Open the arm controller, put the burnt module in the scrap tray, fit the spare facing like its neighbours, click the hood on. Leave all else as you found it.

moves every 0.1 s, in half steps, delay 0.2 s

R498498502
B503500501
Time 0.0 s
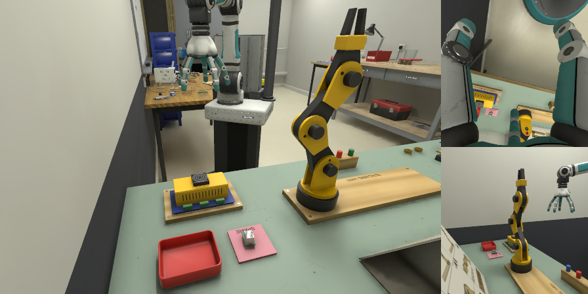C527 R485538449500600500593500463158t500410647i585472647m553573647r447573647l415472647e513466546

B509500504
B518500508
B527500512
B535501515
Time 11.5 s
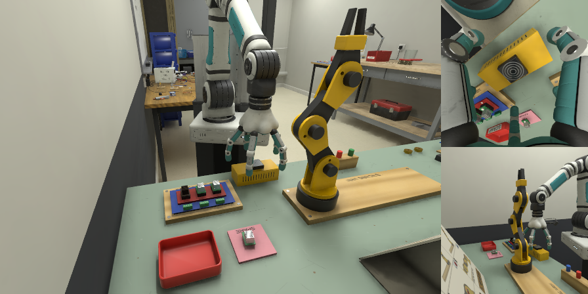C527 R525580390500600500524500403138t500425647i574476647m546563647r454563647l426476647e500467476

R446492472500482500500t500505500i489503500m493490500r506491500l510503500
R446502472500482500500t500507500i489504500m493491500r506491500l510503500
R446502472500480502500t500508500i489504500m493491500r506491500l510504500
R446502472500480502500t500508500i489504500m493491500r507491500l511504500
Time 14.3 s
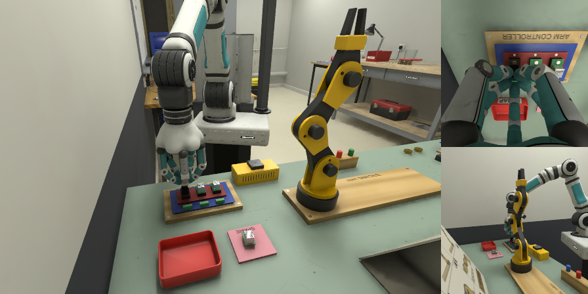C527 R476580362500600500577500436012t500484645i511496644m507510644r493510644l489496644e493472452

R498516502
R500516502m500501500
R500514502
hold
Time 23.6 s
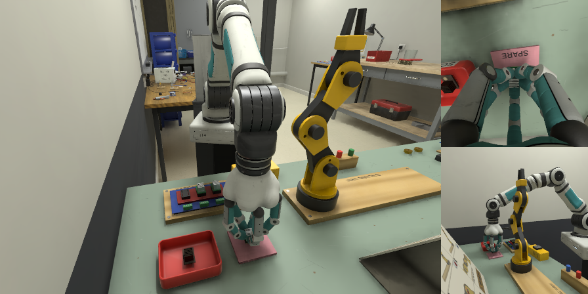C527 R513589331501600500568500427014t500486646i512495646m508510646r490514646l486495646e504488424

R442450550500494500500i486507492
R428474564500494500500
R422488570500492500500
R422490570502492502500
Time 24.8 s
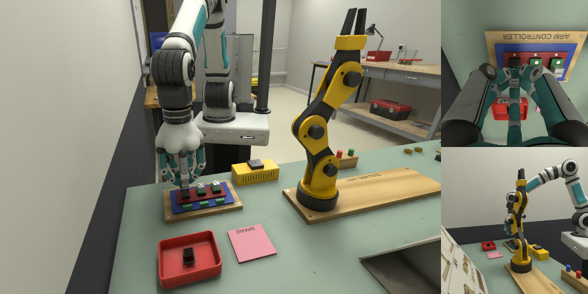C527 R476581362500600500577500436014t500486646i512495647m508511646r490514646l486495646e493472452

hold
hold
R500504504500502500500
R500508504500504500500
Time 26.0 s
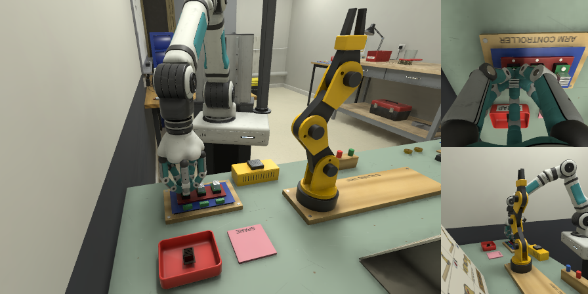C527 R476586363500600500576500435014t500487645i512496646m508511646r489514646l486495646e492473450

hold
Ri485505491r509488492
R500508502
R500504502
R498500504
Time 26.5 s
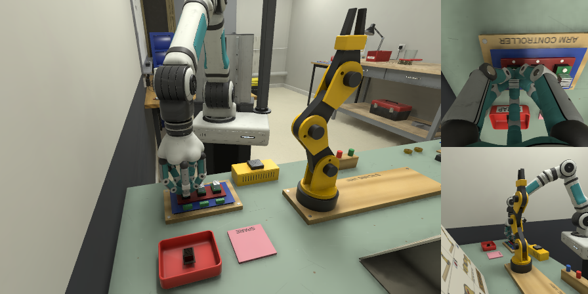C527 R476587363500600500576500435014t500487645i512496646m508511646r489514646l486495646e492473449

R498496504
hold
R500496502
hold
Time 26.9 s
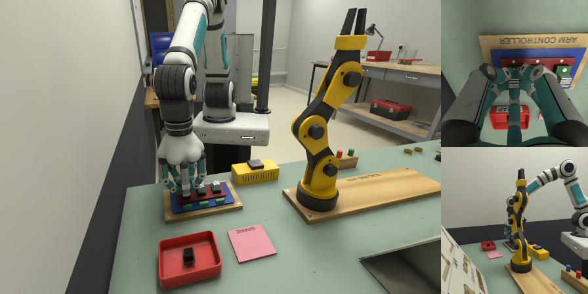C527 R476586363500600500576500435014t500486646i512495646m508511646r489514646l486495646e492473450

hold
Rt500504498i493503496m496494496r505493496l507502496
Rt500501500i499500500m500499500r500499500l501500500
Rt500499500i501500500m500501500r500501500l499500500
R498496502m500501500r500501500
Rt500499499i501500499m500501499r500500499l500500499
Rt500499499i501500499m501501499r500500499l499500499
Ri502500499r499501499
Rt500499500i501500500
R500488502
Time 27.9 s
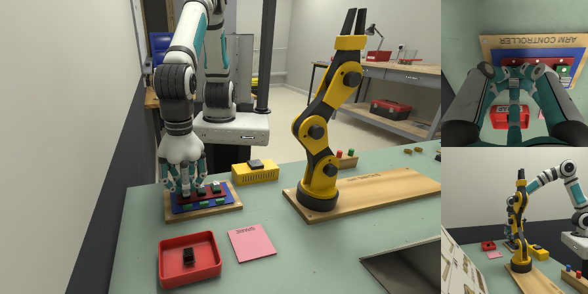C527 R476586363500600500576500435019t500484645i514494646m509513646r488516646l483495646e492473450

R500470502t500499501i502499501m501502501
R512456510500506500500t500498501i502500501r501499501l500500501
R534450524500514500500m501502501
R560462538500522500500i502500500m501501500r502498500
R578482548500528500500r501498500l499500500
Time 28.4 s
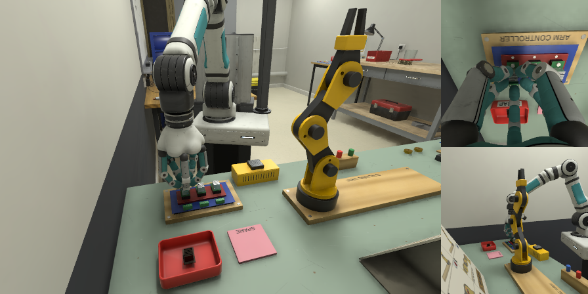C527 R477581363500600500575500433021t500483646i516494646m510514646r487517646l483495646e493472453

R586498552500530500500r501499500
R588502552500532498500
R588502552500532498500
R588502554500532498500
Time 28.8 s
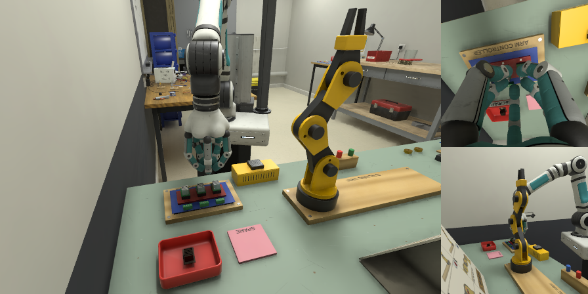C527 R493576373499600500560500420021t500482646i518494646m511515646r489515646l482495646e498468464

R586502552500532498500
R582500550502530498500
R568500542502526498500
R548500532500518498500
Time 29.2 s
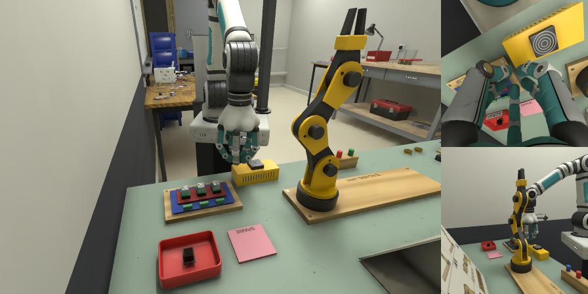C527 R513577384499600499539500408021t500482646i518494646m511515646r489515646l482494646e500467474

R528500518500510498500
R510500508
hold
R498498500
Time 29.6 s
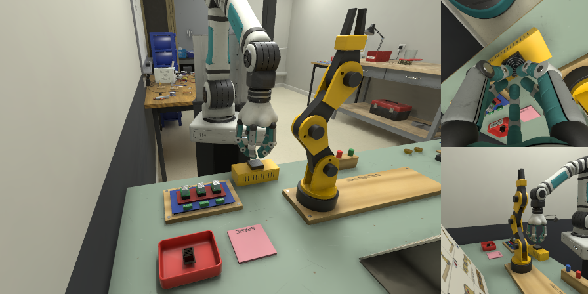C527 R525577391499600500525500403021t500482646i518494646m511515646r489515646l482494646e500466478

hold
hold
Rt500499500l500499501
Rt500489504i514496505m506508504r494508504l487495505
Rt500468507i547485507m520527507r480527507l457486507
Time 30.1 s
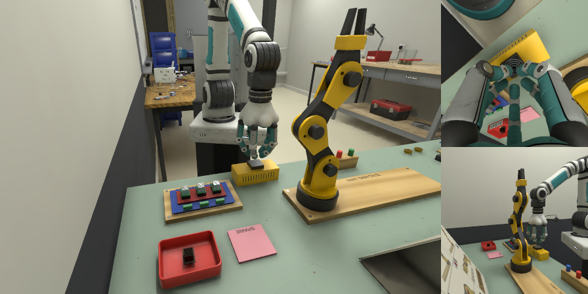C527 R525577391500600500525500403021t500482646i518494646m511515646r489515646l482494646e500466478

Rt500451505i568478499m531542505r469542505l424475494
Rt500444498i576475481m531543499r469543499l425476483
Rt500460494i552483479m525535494r475534494
Rt500475493i526491485m515521493r485521493l476492485
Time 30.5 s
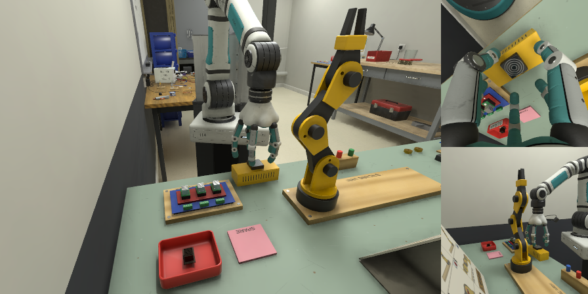C527 R525577391500600500525500403096t500443654i569478653m533545654r467545654l429477652e500467478

Rt500489496i511496492l490497492
Ri507498494l491497492
Ri506498494
R500502502t500510500i504499496m499498500r501498500
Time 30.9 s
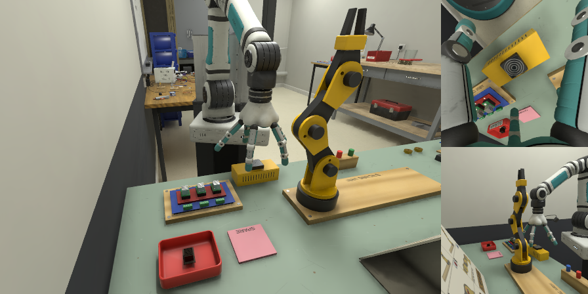C527 R525577391500600500525500403158t500409646i607465634m552572647r448572647l393465634e500466478

R500508500t500514500m496495500r504495500
R498516500t500513500m494492500r505493500
R498522500t500509500m494491500r506492500
R500524502t500506500m494491500r506492500
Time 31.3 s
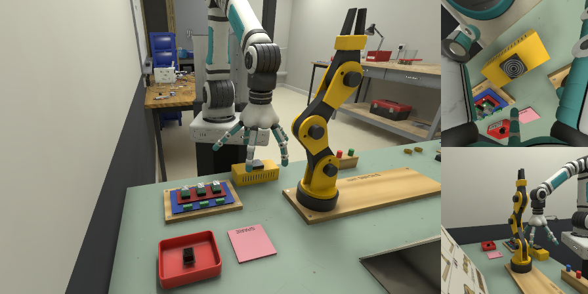C527 R525578391500600500525500403151t500420647i612463629m550569647r450569647l387463629e500467477

R500526502t500505500m494491500r506491500
R498526502t500504500m493491500r506491500
R498524502t500505500m493491500r506491500
R498524502t500506500m493491500r506491500
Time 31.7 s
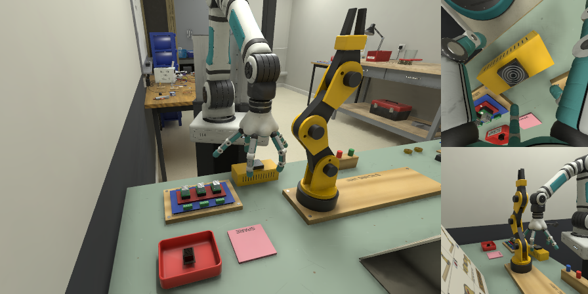C527 R525584391500600500525500403128t500428647i612463629m542558647r457559647l387463629e501467474

R498524500t500507500m493491500r507491500
R498520500t500507500m493491500r507491500
R498516502t500508500m497496500r507491500
R498510502t500508500m497496500r503496500
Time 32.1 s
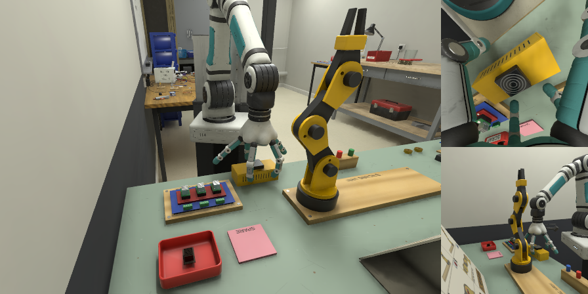C527 R525590391500600500525500403105t500435647i612463629m534547647r465548647l387463629e502467471

Rt500508500m498497500r503496500
Rt500504500m498497500
Rt500505500
Rt500501500
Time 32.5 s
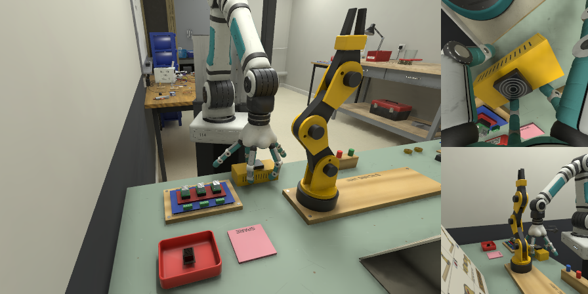C527 R525592391500600500525500403090t500445647i612463629m530542647r470542647l387463629e502467469

Rr501499500
Rt500503500m498496500r503496500
Rt500507500m495493500r505493500
Rt500510500m494491500r506491500
Rt500511500m493490500r504495500
Rt500511500m497495500r504495500
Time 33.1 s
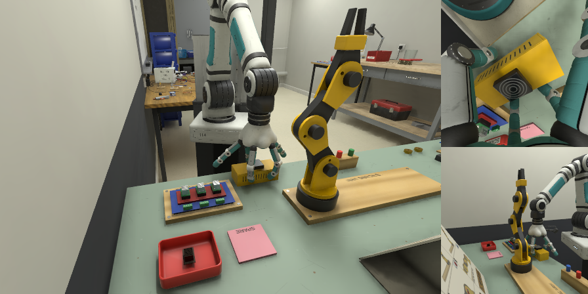C527 R525592391500600500525500403080t500450647i612463629m528538647r473537647l387463629e502467469

Rt500505500m497496500r503496500
Rt500503499m498497499r502497499
Rt500510496i497501503m493490496r506492496l504501504
Rt500518493i495502505m490485494r510487494l506502505
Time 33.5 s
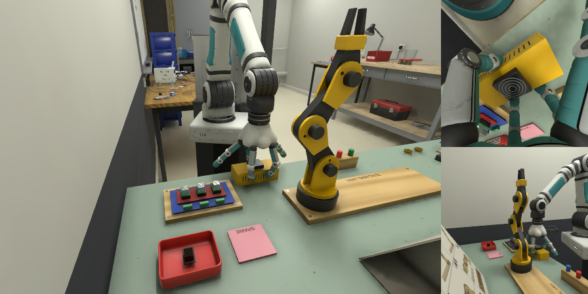C527 R525592391500600500525500403062t500460647i612463629m523531647r477531648l387463629e502467469

R500490502t500520492i494502505m489485493r510486494l506502505
R500472502t500520492i494502505m490485493r509486494l506502505
R496448500i494502505l506502505
R488424494i494502505l506502505
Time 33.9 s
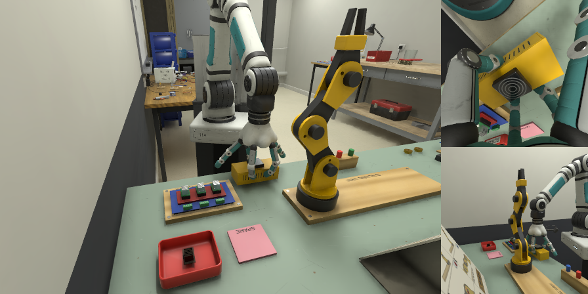C527 R525590391500600500525500403058t500461646i607465634m521530646r479530646l393465634e502467469

R470422482i494502504m491484493l506502504
R444444466t500520492i494502504r509486494l506502504
R424470452i495502503l506502504
R416488446i494502504r508485494l506502504
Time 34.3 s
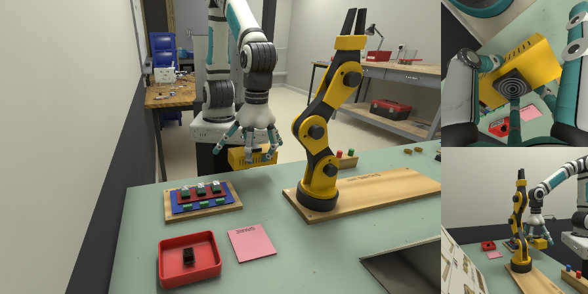C527 R521576388500600500525500403058t500461646i600467639m521529646r479530646l400467639e500467476

R414496444
R414498444
R416498446
R418498448
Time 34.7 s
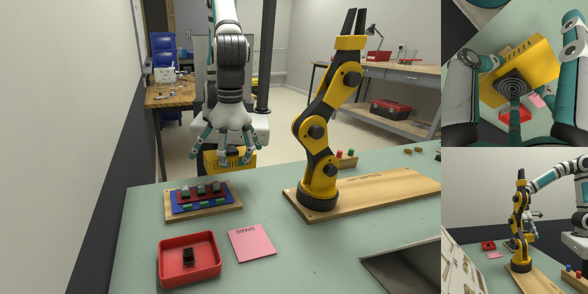C527 R503573376501600500525500403058t500461646i595469643m521529646r479530646l406469643e499467469

R432504458
R460516476
R482520490
Rm492483493l500500499
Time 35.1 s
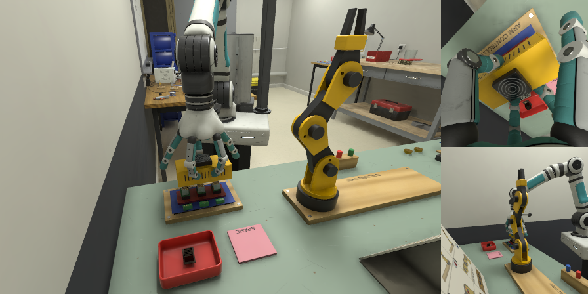C527 R487574365501600500525500403058t500461646i594470644m521529646r479530646l406470644e496470458

hold
R500498502l501500500
Rr507485494l503501502
hold
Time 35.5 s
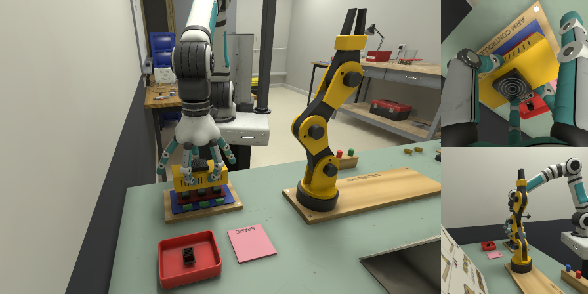C527 R486576364500600500525500403058t500461646i594470644m521529646r479530646l407470643e495470456

R498500502
R500512502
R500524500m493483493l499500499
R500528500
R498526502
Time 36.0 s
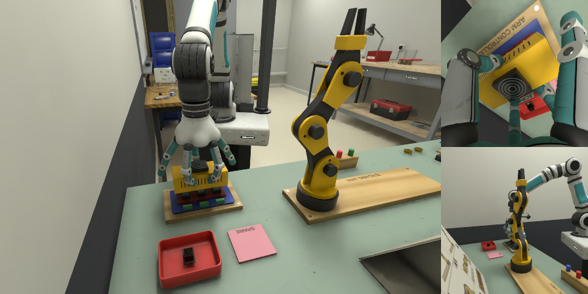C527 R486578364500600500525500403058t500461646i594470644m521529646r479529646l410471645e495471455

R498520504l501500500
R498514502
R500510502
R500510502
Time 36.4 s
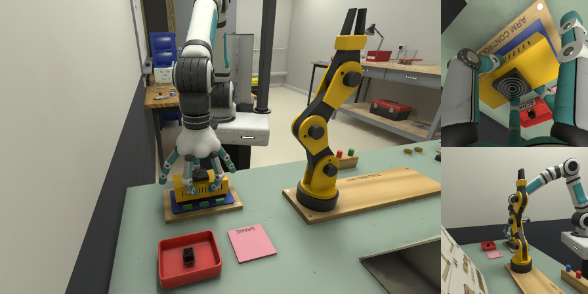C527 R486584364500600500525500403058t500461646i594470644m521529646r479529646l409471644e495471453

R498510502
R498510502
R498508502
Rm493483493
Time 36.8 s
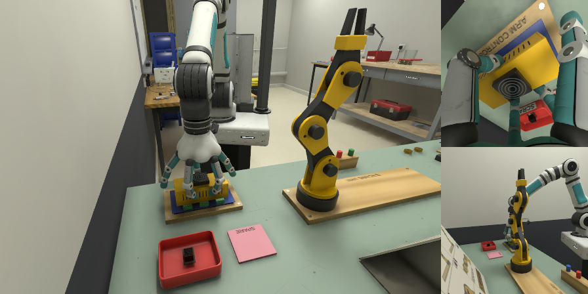C527 R486586364500600500525500403058t500461646i594470644m521529646r479529646l411471645e495472451

R498502502t500522491m493482493r507484494
R498500502
R498498502
R498496502
hold
R498496502
hold
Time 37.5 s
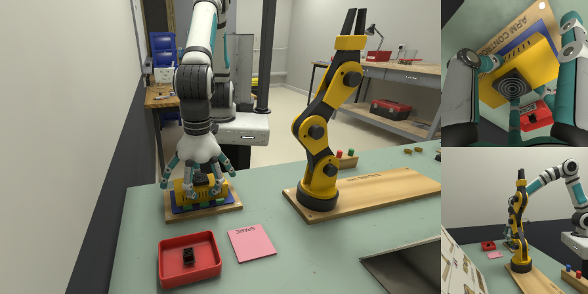C527 R486586364500600500525500403058t500461646i594470644m521529646r479529646l411471645e495472451

hold
Rt500512496m496490497r503491497
Rt500501500m500499500r500499500
Rt500499500m500501500r500501500
Rr500501500
Rt500500499m501500500r499500500
Rt500500499m501500500r499500500
Rt500496500m503503500r497503500
Rt500491500i509497494m507509499r492509499l489496494
Rt500490501i514495490m507510500r492509500l484495491
Rt500494500i514495490m505507500l483495489
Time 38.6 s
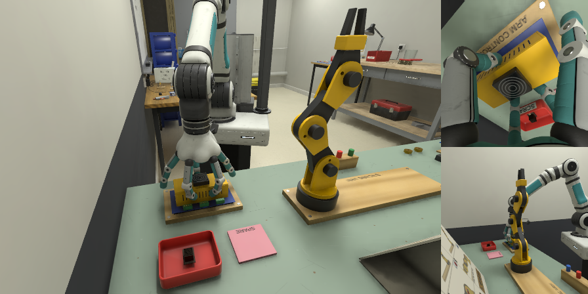C527 R486586364500600500525500403066t500457646i594470644m524532647r477532646l410471645e495472451

Rt500499500i510497492l488496491
Rt500501500i507498494l492497493
R500488502i504499496l494498495
R500466502
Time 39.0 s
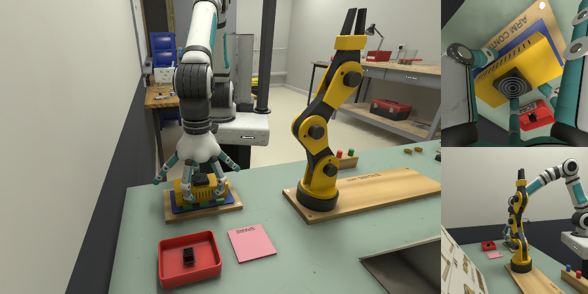C527 R486586364500600500525500403084t500449646i609465633m530540647r471540646l392465634e495472451

R498440506
R496416512
R494402522
R488406540
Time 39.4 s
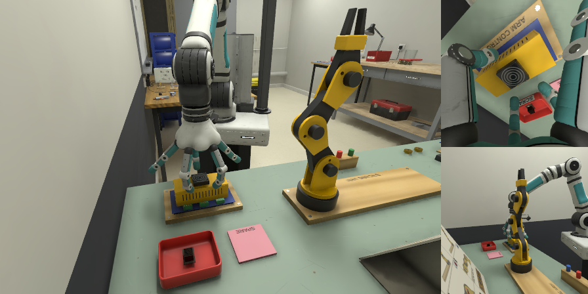C527 R486577364500600500525500403084t500450646i609465633m530540647r470540646l387463629e495471455

R486422550
R488444542
R492466526
R496486512
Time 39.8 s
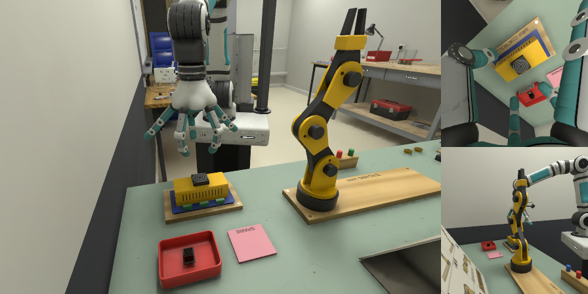C527 R484558373500600499525499403084t500450646i609465633m530540647r470541646l388463629e497467469

hold
hold
hold
hold
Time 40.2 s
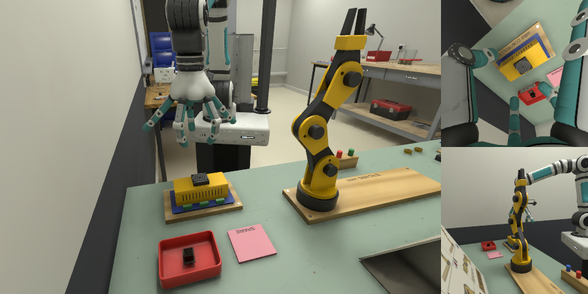C527 R483555375500600500525500403084t500450646i609465633m530540647r470541646l388463630e497467472

hold
hold
hold
hold
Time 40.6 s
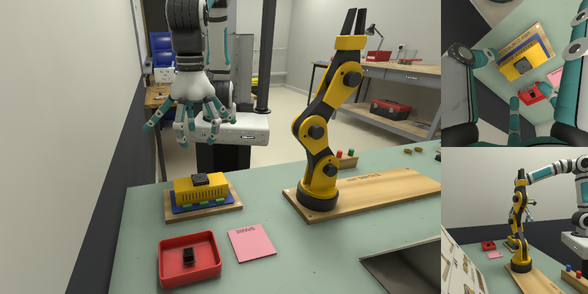C527 R483556375500600500525500403084t500450646i609465633m530540647r470541646l388463630e497467472

hold
hold
hold
hold
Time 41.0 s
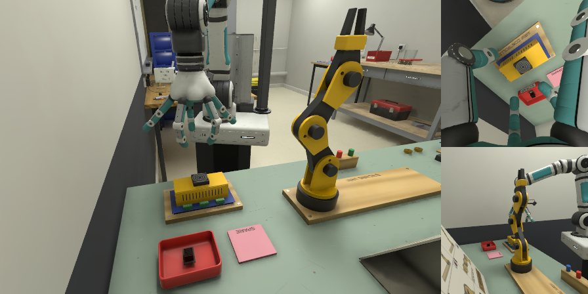C527 R483556375500600500525500403084t500450646i609465633m530540647r470541646l388463630e497467472

done
